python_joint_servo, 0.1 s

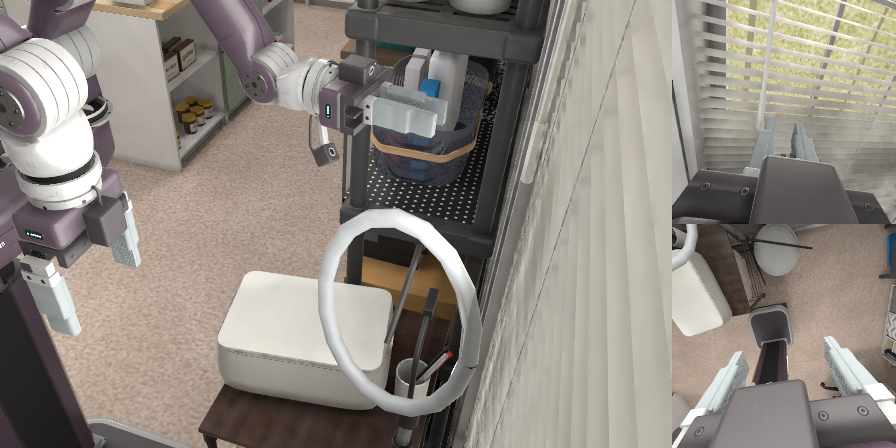R joints 0 6 9 110 0 54 0, 394 -189 1290, 0 0 -100, 0 -100 0, 94. L joints -9 29 9 103 -4 -51 2, 675 83 1401, 98 -20 1, -20 -98 0, 22. Torso joints 919. Camera 764 -536 1738, -24 74 -63, 95 32 2
right.servo_j([0.000, 0.105, 0.166, 1.922, 0.000, 0.949, 0.000])
right.gripper.move(0.094)
left.servo_j([-0.151, 0.500, 0.160, 1.790, -0.067, -0.892, 0.039])
left.gripper.move(0.022)
torso.move(0.919)

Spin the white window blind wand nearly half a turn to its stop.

right.servo_j([-0.001, 0.107, 0.166, 1.920, 0.000, 0.950, 0.001])
left.servo_j([-0.077, 0.590, 0.132, 1.676, -0.272, -0.857, 0.179])
